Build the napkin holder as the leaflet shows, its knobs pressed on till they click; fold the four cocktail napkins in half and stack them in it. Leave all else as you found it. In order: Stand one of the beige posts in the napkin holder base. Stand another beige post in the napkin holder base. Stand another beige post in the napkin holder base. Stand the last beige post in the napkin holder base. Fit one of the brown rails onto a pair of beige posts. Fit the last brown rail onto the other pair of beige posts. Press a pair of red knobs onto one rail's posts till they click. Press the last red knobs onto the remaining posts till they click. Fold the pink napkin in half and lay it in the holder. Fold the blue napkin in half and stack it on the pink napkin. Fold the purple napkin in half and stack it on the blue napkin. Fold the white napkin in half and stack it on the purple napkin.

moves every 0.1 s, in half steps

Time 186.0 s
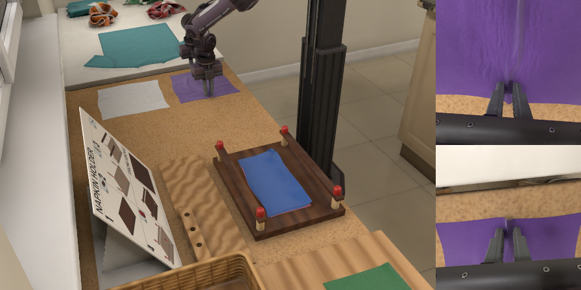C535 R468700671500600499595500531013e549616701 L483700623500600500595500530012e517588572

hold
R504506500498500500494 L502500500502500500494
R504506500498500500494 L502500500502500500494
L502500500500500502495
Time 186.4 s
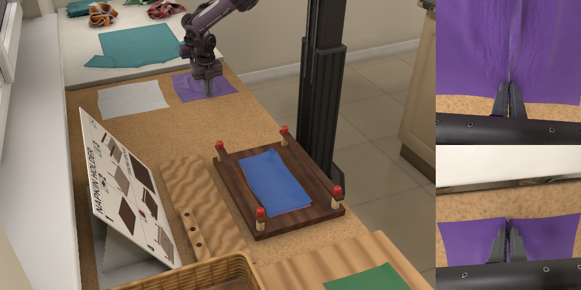C535 R468700671500600499595500531005e549616700 L483700623500600501595500530003e517588571

hold
hold
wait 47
R502498500 L502492498
R502486500 L502482498
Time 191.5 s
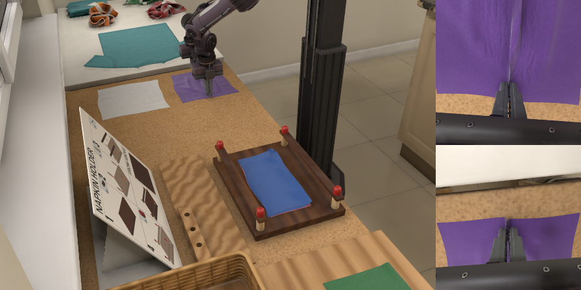C535 R468700671500600499595500531004e549616700 L483700623499600501595501530002e517588570

R502470500500500500495 L500468500
R504460500 L500458500
R504450500 L502450500
R502444500 L504446498e489474482
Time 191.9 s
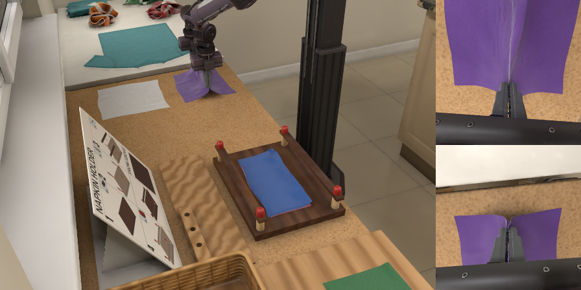C535 R468690672500600498595500531002e552615701 L483689623499600501595501530002e516584566

R502442498 L502442498
R500440496 L502440494
R500440494 L502440494
R502442492 L500442492
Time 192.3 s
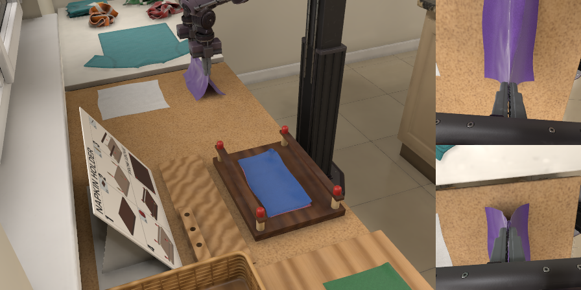C535 R468677670500600498595500531002e553615701 L483676622499600501595501530002e515579561

R502448492 L500448492
R502454492 L502454492
R500458488 L502458488
R501460482 L500460484e490466484
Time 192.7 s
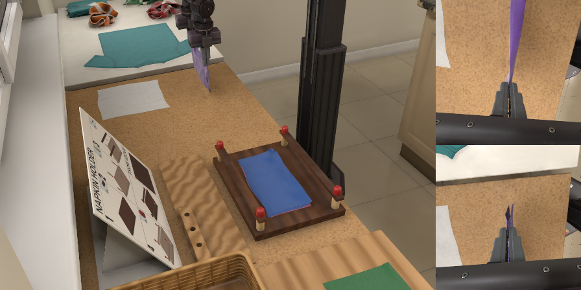C535 R468667668500600499595500531002e553615702 L483666619499600501595501530002e514574557

R499460476e484504490 L499462476e487454482
R499462472 L499464470e491452480
R499464466 L499464464e497454476
R499466460 L499464462e505464472
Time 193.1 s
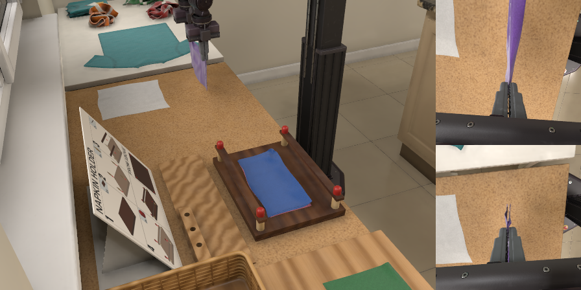C535 R467660662500600499595500531002e549616700 L482659613499600501595501530002e513564551

R497468456 L497468456e513474468
R495468452 L497470450e513466468
R496470446 L496470446e515456464
R498474442 L496474442e519464467
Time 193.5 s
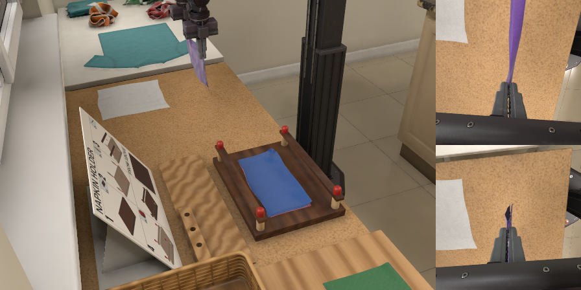C535 R466652650500600499595500531002e542616698 L480651601499600501595501530002e516556543

R496476438 L496476438
R496478436 L496478436
R496482440 L496484440
R497488450 L495488448
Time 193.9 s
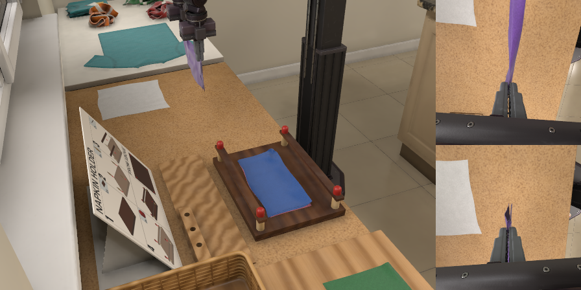C535 R464648636501600499595500531002e534616692 L479647587499600501595501530002e523551535

R497492462 L495492462
R499494476 L499494476
R500496490 L500496490
hold
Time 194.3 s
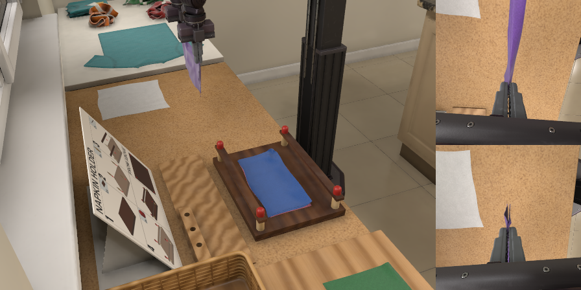C535 R464647631501600499595500531002e530616689 L478646582499600501595501530002e526550532

hold
hold
hold
hold
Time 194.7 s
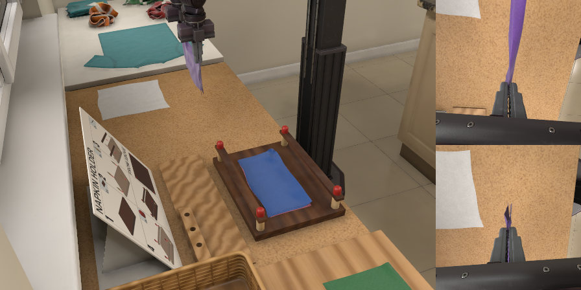C535 R464647631500600499595500531002e530616689 L478646582499600501595501530002e526550532

L504498502
hold
hold
hold
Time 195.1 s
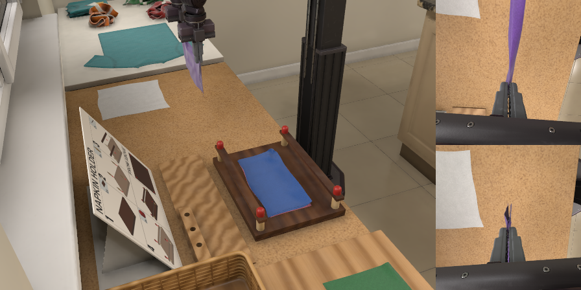C535 R464647631500600499595500531002e530616689 L479646582499600501595501530002e526550532

hold
hold
hold
hold
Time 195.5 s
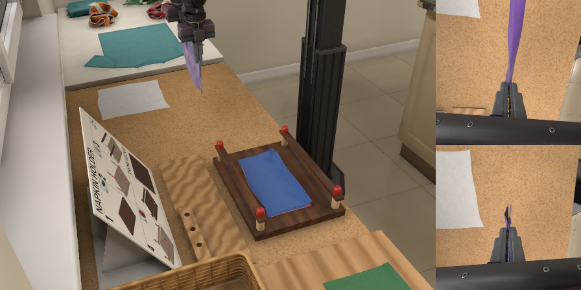C535 R464647631500600499595500531002e530616689 L479646582499600501595501530002e526550532

hold
B500502500
B500506500
L502498500 B500512500
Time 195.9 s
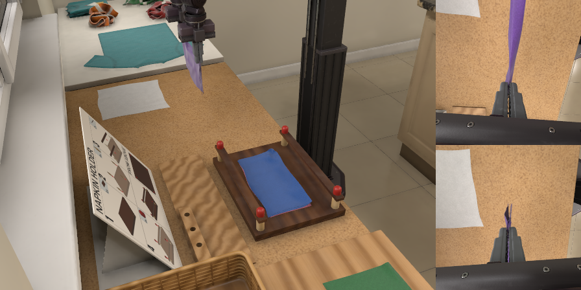C535 R464647630501600498595500531002e531616688 L479646581499600501595501530002e526550531

B500519500
L504498496500500500500 B500525500
R506498494 L504500494 B500530500
B500535500
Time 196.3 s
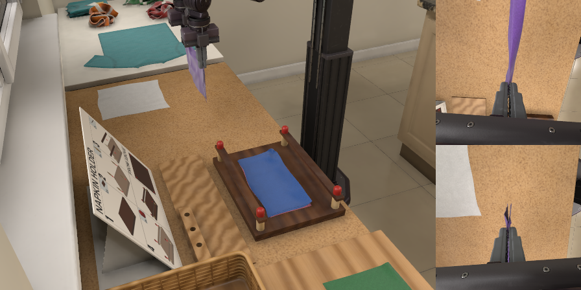C535 R467647620501600498595500531002e534616678 L482646571499600500595500530002e529550521

B500540500
B499545500
B499549500
B500552499
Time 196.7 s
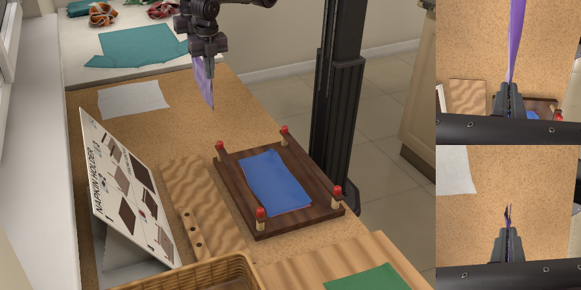C535 R474647601501600498595500531002e540616659 L488646552499600500595500530002e536550502

B500555499
R500500500 B500558500
B500559500
B500560500
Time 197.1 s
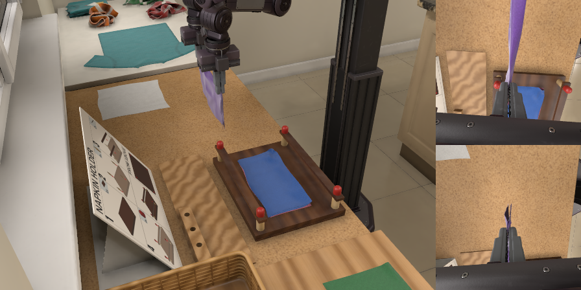C535 R483647574501600499595500531002e548616635 L497646525499600501595500530002e543550478

L502498502 B499561500
B499562500
B500561500
B500559500
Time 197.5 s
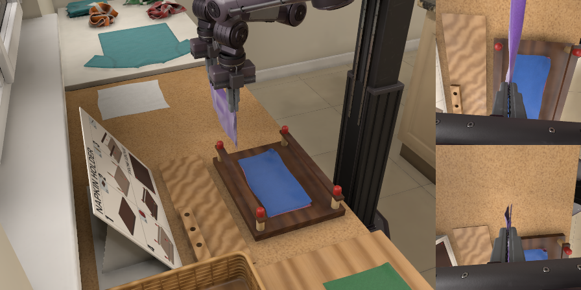C535 R492647547500600499595500531002e557616609 L506646498499600501595501530002e552550452

B500557500
B500555499
B500553499
B499549500
